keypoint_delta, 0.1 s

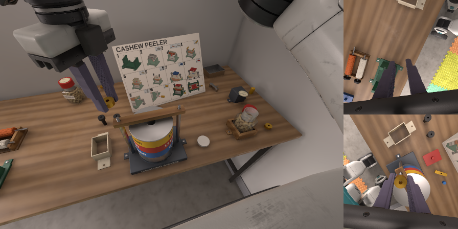R -154 223 238, 0 100 0, 35 0 94, 28. L -469 204 154, 0 100 0, 72 0 -70, 25. Base. Head -17 49. Camera 507, 0 75 66, 100 0 0

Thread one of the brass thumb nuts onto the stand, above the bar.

R502515500511500526491500474 L500500500 B500500500
